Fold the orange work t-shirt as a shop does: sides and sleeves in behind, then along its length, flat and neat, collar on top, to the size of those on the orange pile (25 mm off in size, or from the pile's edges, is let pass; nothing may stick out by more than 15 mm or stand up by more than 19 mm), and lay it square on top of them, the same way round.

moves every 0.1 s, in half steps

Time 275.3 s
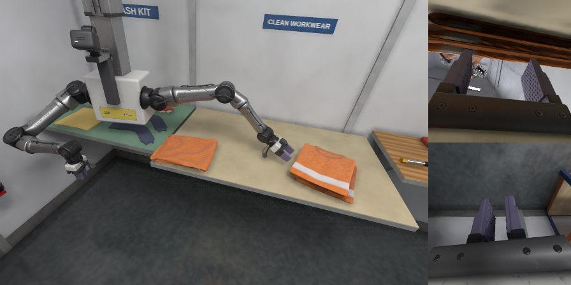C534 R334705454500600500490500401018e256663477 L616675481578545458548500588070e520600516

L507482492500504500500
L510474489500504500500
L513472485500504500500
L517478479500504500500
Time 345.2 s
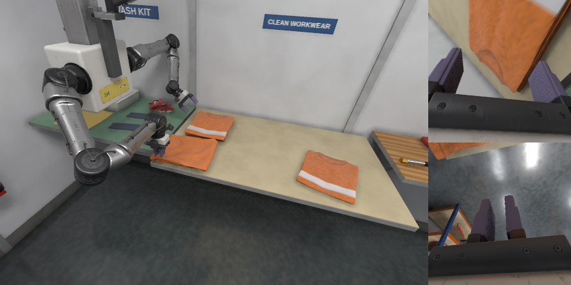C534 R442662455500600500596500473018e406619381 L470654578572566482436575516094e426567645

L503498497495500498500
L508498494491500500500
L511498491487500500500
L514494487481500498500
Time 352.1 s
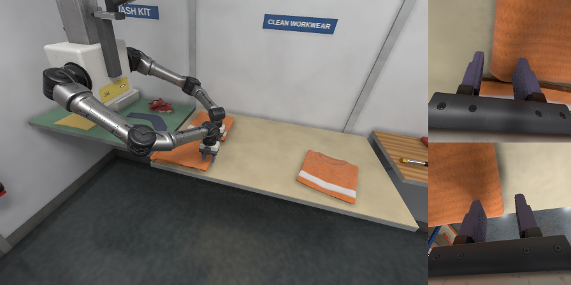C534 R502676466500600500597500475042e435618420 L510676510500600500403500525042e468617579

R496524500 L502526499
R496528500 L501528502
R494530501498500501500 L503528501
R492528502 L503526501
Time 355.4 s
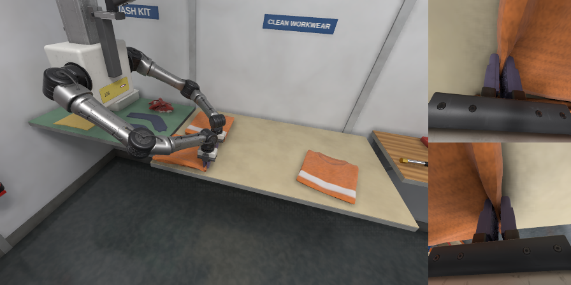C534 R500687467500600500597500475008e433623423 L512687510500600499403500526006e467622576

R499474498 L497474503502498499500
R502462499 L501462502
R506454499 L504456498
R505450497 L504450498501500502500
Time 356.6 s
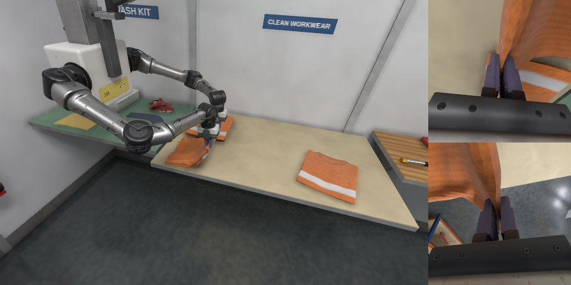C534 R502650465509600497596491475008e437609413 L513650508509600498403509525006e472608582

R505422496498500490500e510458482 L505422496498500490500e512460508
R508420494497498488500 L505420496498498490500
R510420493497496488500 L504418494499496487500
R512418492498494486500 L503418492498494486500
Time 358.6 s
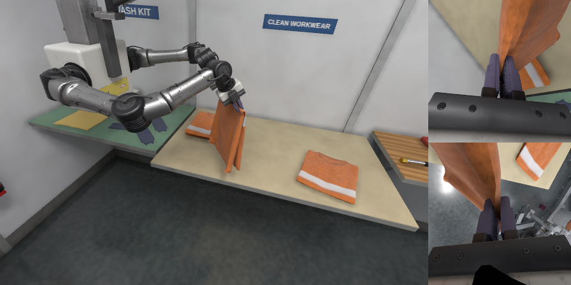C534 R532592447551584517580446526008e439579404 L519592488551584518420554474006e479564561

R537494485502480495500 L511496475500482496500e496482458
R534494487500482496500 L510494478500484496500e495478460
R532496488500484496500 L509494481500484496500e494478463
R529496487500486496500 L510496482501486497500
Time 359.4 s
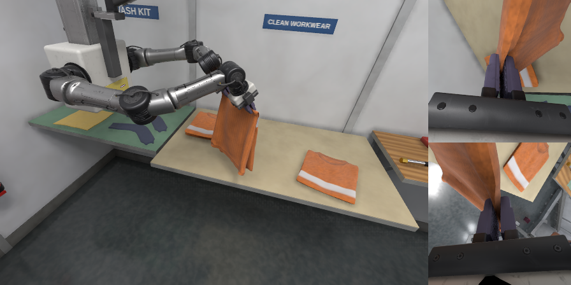C534 R542590443551582526572442538008e443576412 L522590482550582528428558462006e477559548

R502500499500498500500
hold
R500498500
hold
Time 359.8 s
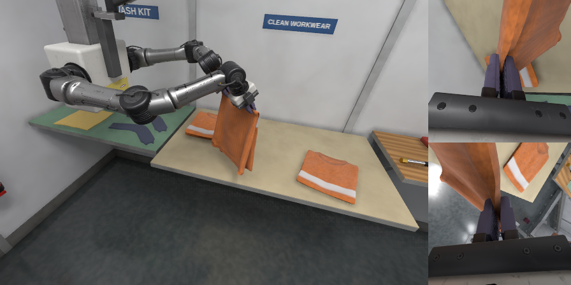C534 R542590443551582527572442539008e443576412 L522590482551582528428558462006e477559548

hold
hold
hold
hold
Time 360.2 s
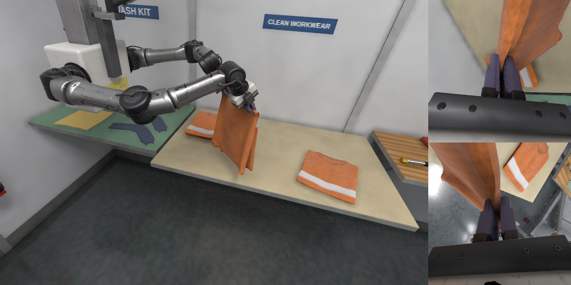C534 R542590443551582527572442539008e443576412 L522590482550582528428558462006e477559548

hold
hold
hold
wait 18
B500501506
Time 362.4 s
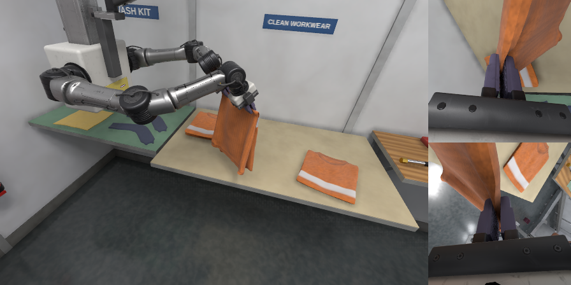C534 R542590443551582527572442539008e443576412 L522590482550582528428558462006e477559548

B500502515
B500503527
B500504537
B500505547
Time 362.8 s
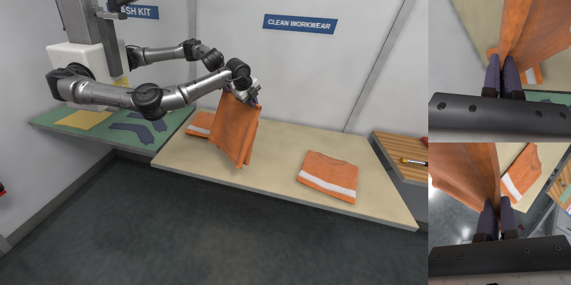C534 R548590461548582531568443545008e450576420 L524590498548582532432558455006e474559558

B501506555
B501507562
B501508568
B502508573
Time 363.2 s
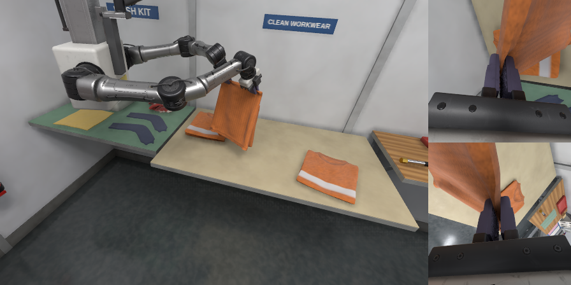C534 R554590502541582540558443558008e466576441 L523591533541582541442558443006e464559581

B503509577
B503509578
B503508578
L498500501 B504508576
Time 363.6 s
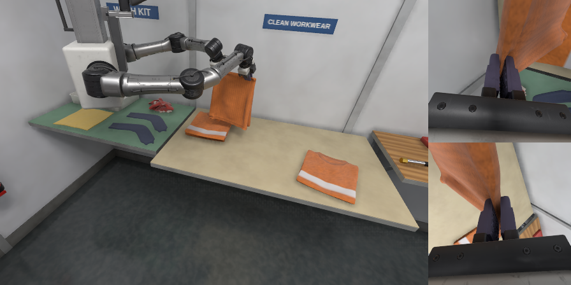C534 R552590551530582549543443570008e480576471 L515590575530582549457558431006e446559607

B505507573
B504507569
B504506563
B504504555
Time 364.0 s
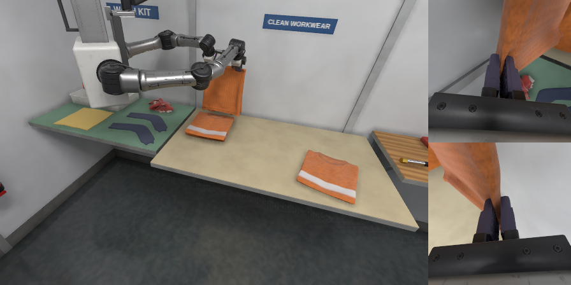C534 R542590593520582554528443577008e488576500 L500591608519582554472558423006e426559625

B503504546
B503503536
B502502526
B501501516
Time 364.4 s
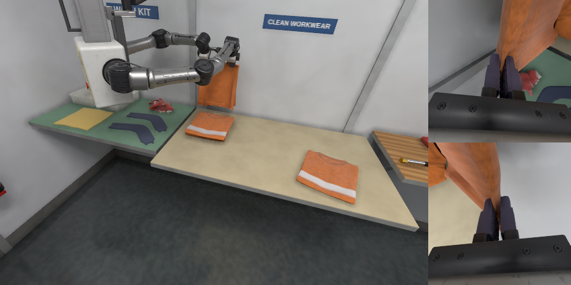C534 R534590611514582556520442579008e490576516 L491590622513582556480558421006e413559634

hold
hold
hold
hold
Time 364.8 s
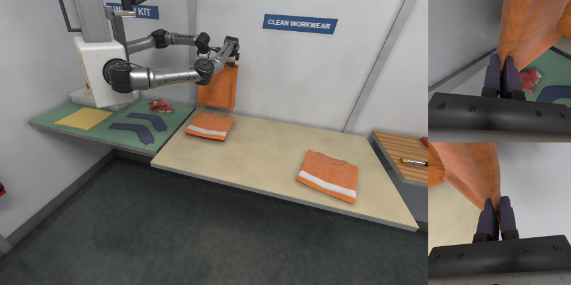C534 R534590612514582556520442579008e490576517 L491590623513582556480558421006e412559634

hold
hold
hold
hold
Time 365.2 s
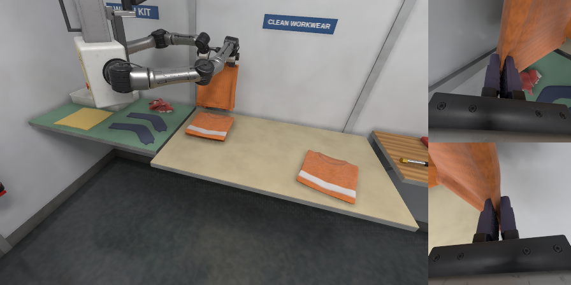C534 R534590612514582556519442579008e490576517 L491590623513582556480558421006e412559634

hold
hold
hold
hold
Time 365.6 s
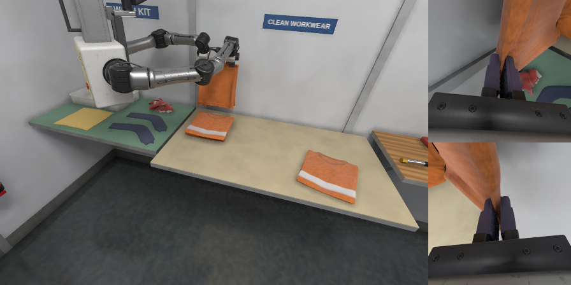C534 R534590612514582556519442579008e490576517 L491590623513582556480558421006e412559634

hold
hold
hold
hold
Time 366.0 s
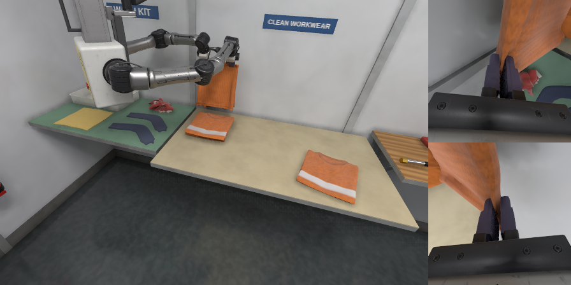C534 R534590612514582556519442579008e490576517 L491590623513582556480558421006e412559634

hold
hold
hold
hold
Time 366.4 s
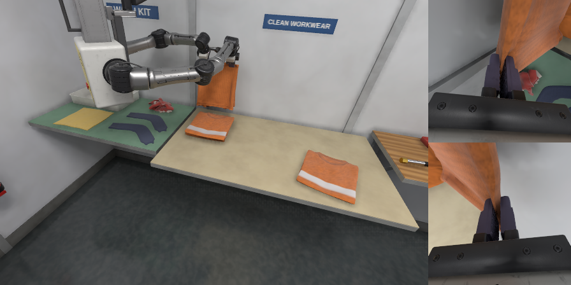C534 R534590612514582556519442579008e490576517 L491590623513582556480558421006e412559634

hold
hold
hold
hold
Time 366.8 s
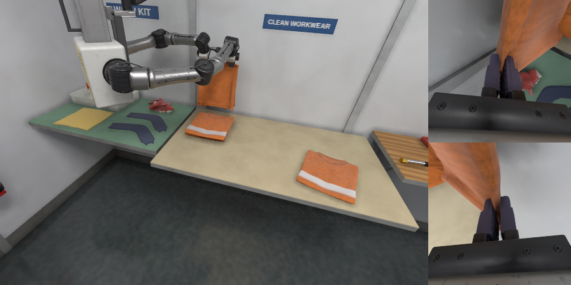C534 R534590612514582556519442579008e490576517 L491590623513582556480558421006e412559634

hold
hold
hold
R501500502 L501500502
R503506507504500498500 L504504509504500498500
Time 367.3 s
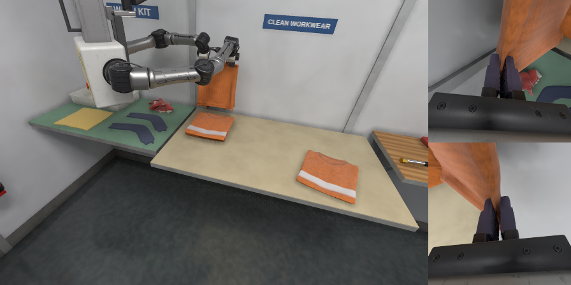C534 R534590612514582556519442579008e490576518 L491590623513582556480558421006e412559634

R508510514508500498500 L508510518508502498500
R511514519512500497500 L510514522510502498500
R511514524512502497500 L513514523511500495500
R512516525512502497500 L513514525513502494500
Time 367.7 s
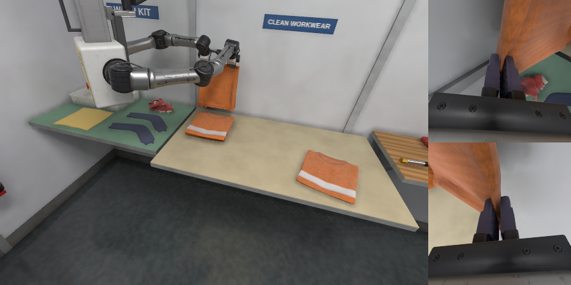C534 R536593616516577561519437575007e489579519 L493593627515577561481563425006e412561634

R513514525514502496500 L513516527514502496500
R516516526515502495500 L514518531514502496500
R514520526515502495500 L516520530515502495500
R511528524514502496500 L513524525515502495500
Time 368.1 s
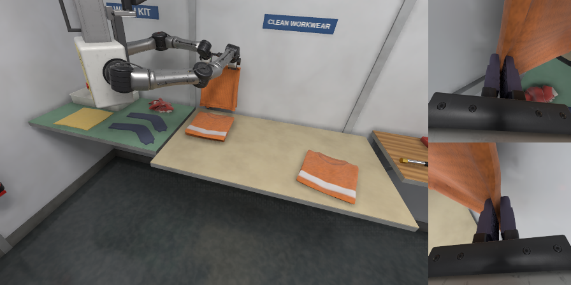C534 R539597622519570569519429567007e487582523 L496597634519570569482571432006e413563634

R510534517513500494500 L508532518514502496500
R506542513511500495500 L506542513512502497500
R503546505510500498500 L503548505509500496500
R497540488508500498500 L497540488505500497500
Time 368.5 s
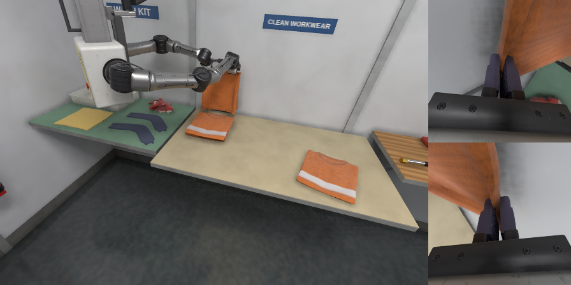C534 R540605624521564574517423562007e486589523 L498605637521564574483577439006e413568635

R493530470 L492530468e507506492
R489520452 L487520453e510500489
R486516445498500501500 L486514445
R484518441 L485516443496498502500
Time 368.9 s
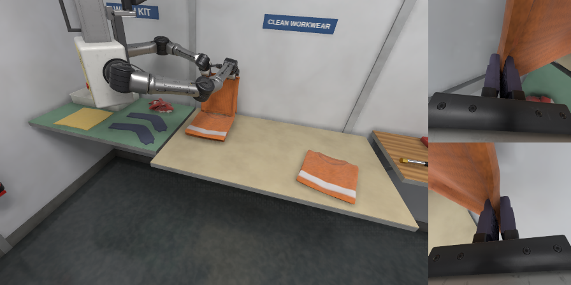C534 R538611615521563575517422560007e491597510 L495611627522562575483578440006e415569633

R482520442496498502500 L484520441495498503500
R484524441494498501500e514516434 L484526441495500503500
R485528443494500501500 L483530444496500502500
R486534445495500503500 L484534446496500502500
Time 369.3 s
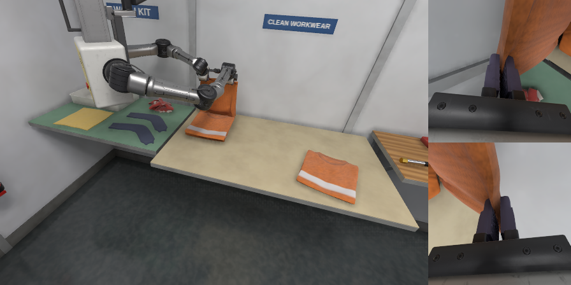C534 R534616603521566573517424563007e494602495 L492616615520566573482576437006e418573630

R484540446 L484536446496500500500
R484540446496498502500 L485540448496500500500
R485540448496500502500 L487540447495500503500e517510475
R486542449496500502500 L486542449e518498472
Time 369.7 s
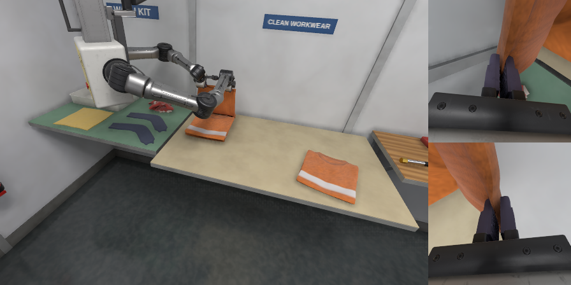C534 R531625591520568571519427565007e494607483 L488625603520568570481573434006e421577625

R488542450496498500500 L486542451496500502500e513510476
R486544451496498500500 L485544452496500502500e513524476
R487544453496500502500 L486544451496500502500e515516471
R487544453496500502500 L486544451496500502500e516506468
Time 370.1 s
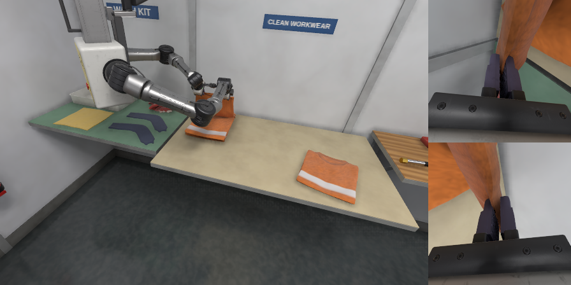C534 R528635580519570568519429568007e492611472 L485635592519570569481571433006e424580619

R487540453496500502500 L487542453496500500500e513512472
R487542453496500502500 L486542456496500500500e511522475
R486540456496500502500 L485540454496500502500e510526473
R486540456496500500500 L488538455496500502500
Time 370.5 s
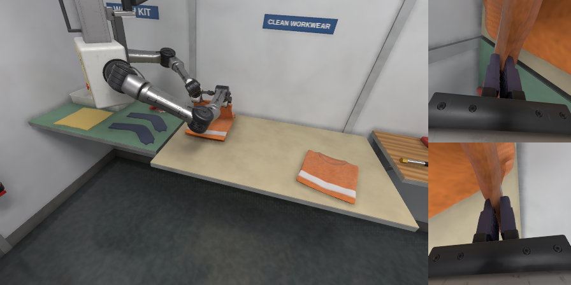C534 R526643571519572567520431569007e490614462 L483643583519572567481569431006e427584613

R489538457496500500500 L489538457496500502500
R488538459496498502500 L487538458496500502500
R488538459496498502500 L488536459496500500500
R489534461496500502500 L489534461496500500500
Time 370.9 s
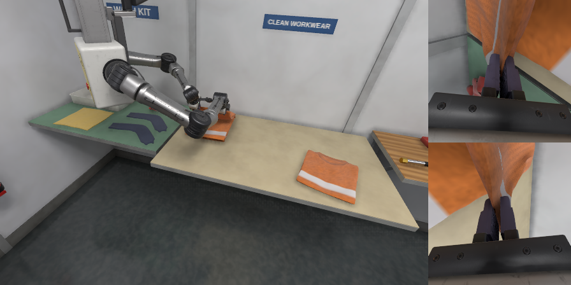C534 R523652561518574565520433572007e488616453 L480652573518574565480567429006e428591607

R490532463496500502500 L490534463496500502500
R490530463 L490530463496500502500
R490530465497500499500 L490528465
R491528467 L491526467
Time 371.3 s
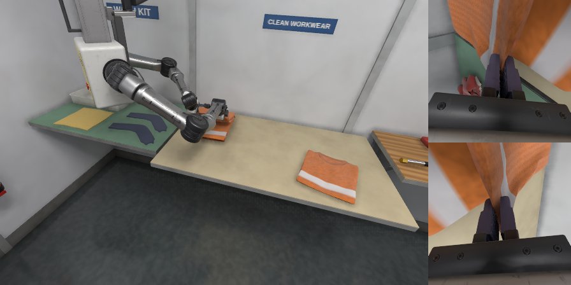C534 R520659553518576563520434573007e485617447 L478659565518576563479565427006e429596601

R490524469498500501500 L490524469
R493522470 L491522471497500499500
R494520472498500501500 L491522471
R493520475 L493520475498500501500
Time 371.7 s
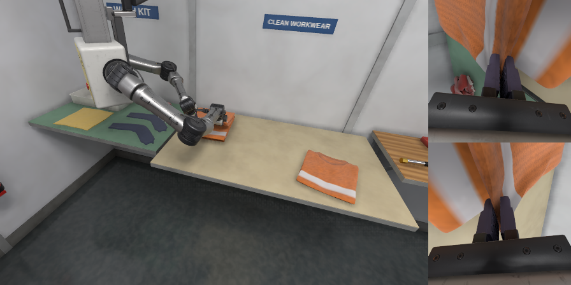C534 R519664546518576562521435573007e483617441 L476664558518576562480565427006e430601596

R493518479 L494516478
R496510486 L497510488
hold
L500500500
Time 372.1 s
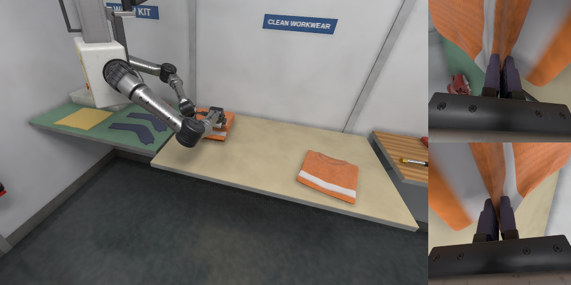C534 R518666543517576562521435573007e481617439 L475667555518576562479565427006e430603594

hold
hold
hold
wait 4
R498504492 L498504492
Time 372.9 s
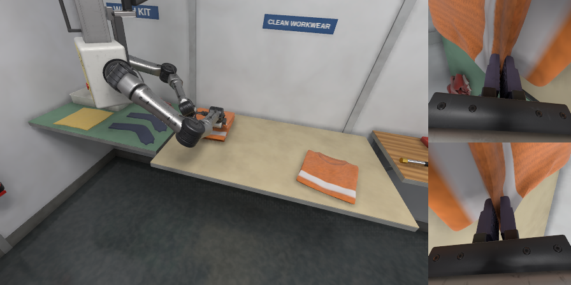C534 R518666543517576562521435573007e482617439 L475667555518576562479565427006e430603594

R496510486 L495510485
R493516479 L494516478
R494518477 L494518477e502508475
R495520474 L493518475502500499500
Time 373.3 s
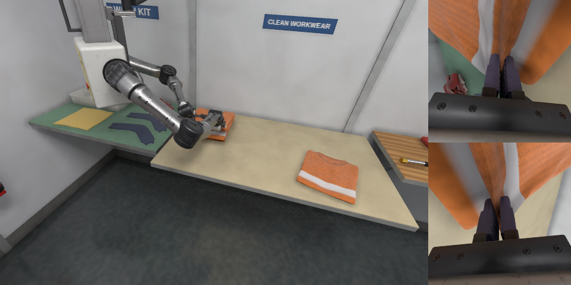C534 R516670539517576562521435573007e480617436 L474670551518576562479565427006e430605590

R495520474502500499500 L492518473
R493520475 L493520475502498499500
R492520477502498499500 L494520477
R495516480 L495516480502500499500
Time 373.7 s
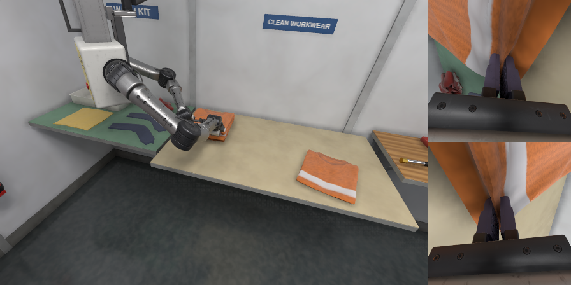C534 R515674534517575564520434572007e478616432 L472674546518575564480566428006e429608584

R497512484 L497512484
R498508490 L498508490
hold
hold
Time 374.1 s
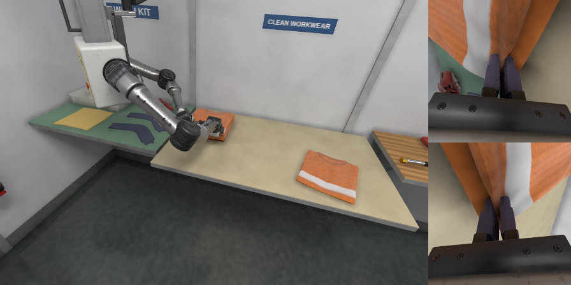C534 R515675532517575564520434572007e477616431 L472675544518574564480567428006e429609581

hold
R498500496502502499513 L497502497500500500514
hold
R498500496
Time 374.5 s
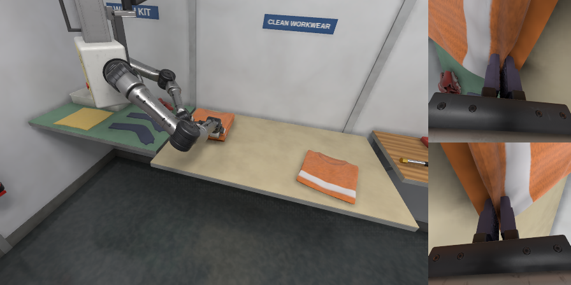C534 R515675532518574565520433571012e477616430 L472676544518574565480567429006e429609581

R500498496 L498500496498500501500
R498498490 L498498490
R494500483 L496498482
R493500475 L493500475e489528485
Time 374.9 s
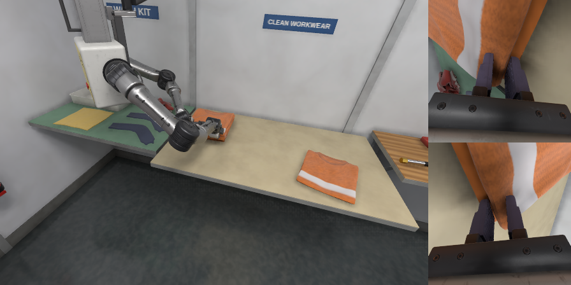C534 R514675529518574564520433571020e476615428 L471675541518575564480567428020e429609580

R491500471 L492500468e480548485
R490498469 L491498471498500501500e480546485
R492494473496500500500 L493492475496500502500e484534490
R495482480492500502500 L496482482492500502500e494514501
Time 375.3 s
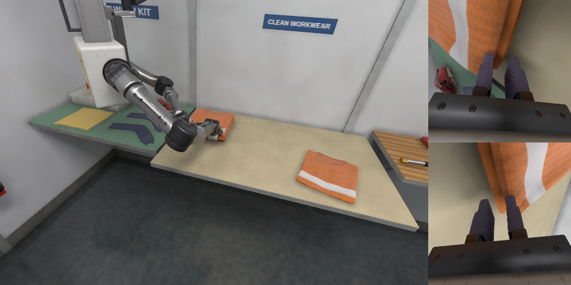C534 R512674523518576563520435573020e474611423 L469674535517576562479565426020e425618577

R499468487488500503500 L496470486488500503500
R499450494483500506500 L499450494485500505500
R500436500479500507500 L502436499480500505500
R502428504477500506500 L503428505477500506500e515458546
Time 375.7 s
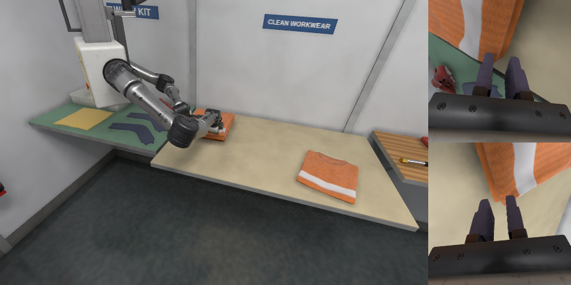C534 R512663521515584552523446581020e476606423 L469662534515585551477553418020e426616582

R501424506475500507500 L502426508475500507500e522438547
R502430508475500507500 L503432507477500506500e519432546
R503442507479500507500 L503444507479500507500e514438540
R500466504486500504500 L500466504487500506500e508460523
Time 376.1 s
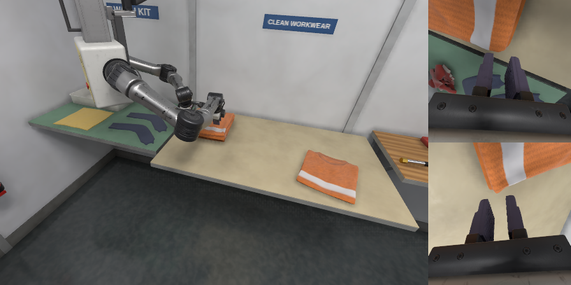C534 R512648523511592537525461589020e481602427 L470649535511592537475538411020e430603592

hold
hold
R500502500
hold
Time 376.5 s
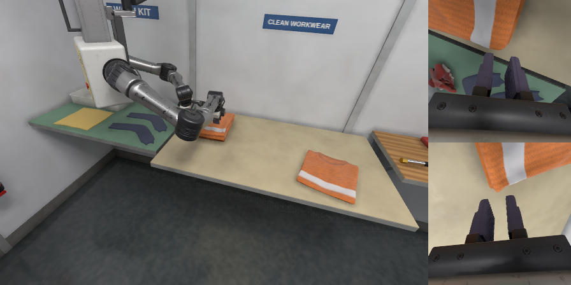C534 R512648523511593536525462589020e482602428 L469648535510593536475537411020e430601593

hold
hold
R501500502
hold
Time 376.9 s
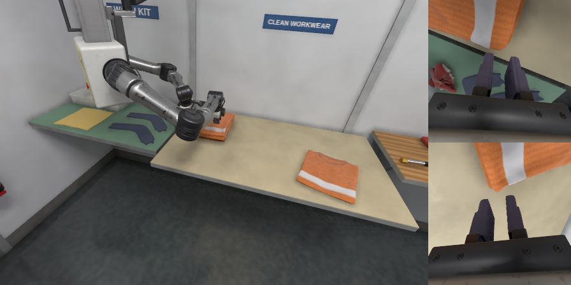C534 R512648523511593536525462589020e482602429 L469648535510593536475537411020e430601593

hold
hold
L500506509494500501520e499494516
L499514522488498503500e496486535
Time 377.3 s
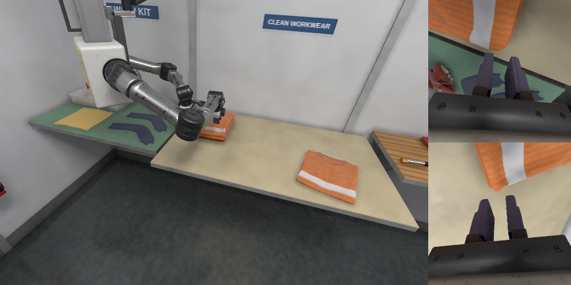C534 R512648523511593536525462589020e482602429 L469649536509594533475534410020e430601594

L498518534486498504500e490494546
R500500500 L497520537484500503500
L494524540480500505500
L494526545478498506500
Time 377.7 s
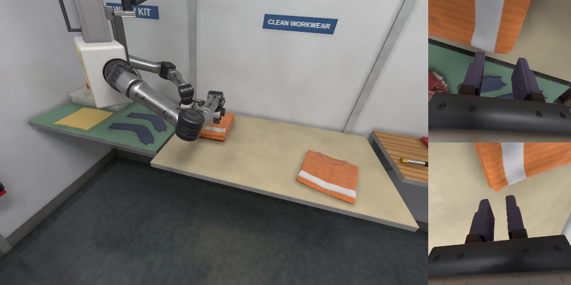C534 R512648523511593536525462589020e482602429 L468654545506598520474521406040e427602605

L496528548477498506500
L497528550477498506500
L497530550477498506500
L495534546479500507500e459538545
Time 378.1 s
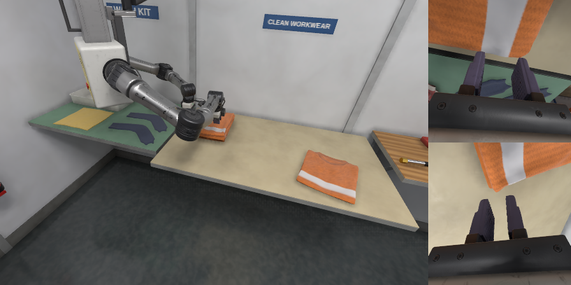C534 R512648523511593536525462589020e482602429 L467661556501600503475503403040e418608618

L497546537488500503500
L498556525
L501556511
L500554504
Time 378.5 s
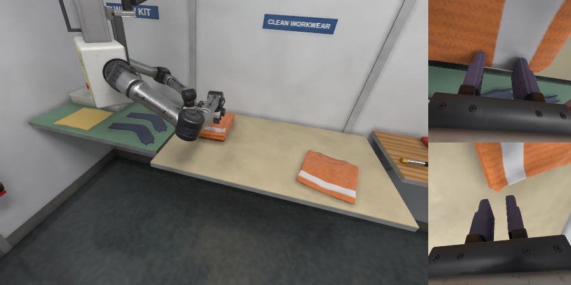C534 R512648523511593536525462589020e482602429 L467672560500600500475500403040e413616621

L500546500500500500500
L500536500
L500520500
L499510498
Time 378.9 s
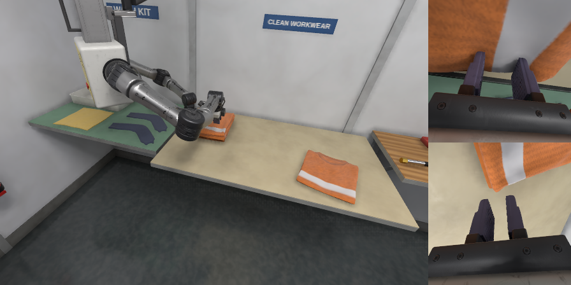C534 R512648523511593536525462589020e482602429 L467678560500600500475500403040e412619620

hold
hold
hold
hold
L499506498
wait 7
L499488503
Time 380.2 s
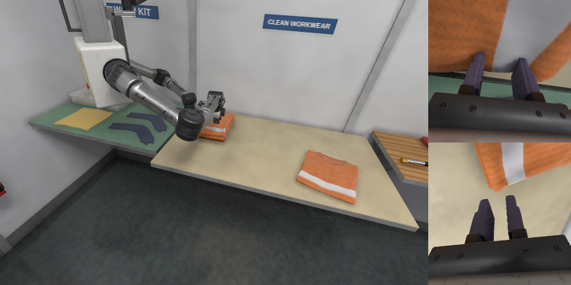C534 R512648523511593536525462589020e482602429 L467677560501600500475500403040e412619620

L499468507
L505454520501500502500
L511448534
L515450546
